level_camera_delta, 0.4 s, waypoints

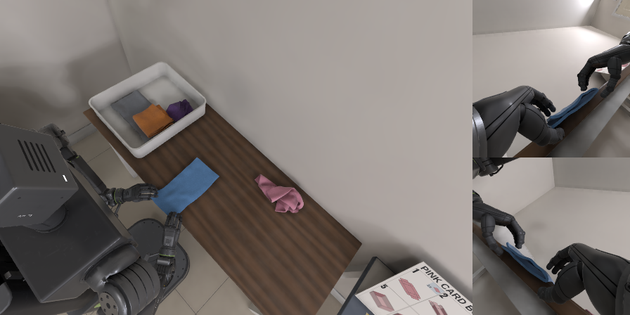R -134 1024 227, 10 47 88, 5 -88 47, 32, tips 13 17 105, 18 61 105, 3 62 105, -11 62 103, -23 64 92. L -222 1024 313, 87 47 12, -47 88 -6, 30, tips 13 -19 104, 18 -62 105, 4 -62 105, -11 -62 102, -24 -64 92. Base. Camera 1828, 11 89 45, 99 -13 0

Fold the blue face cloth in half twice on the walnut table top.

R500500505500500500487t501511498i500494499m500496499r500497500l500496500 L504500501500500500493t500495500i500504500m500504500r500506500l501507500 B500500500
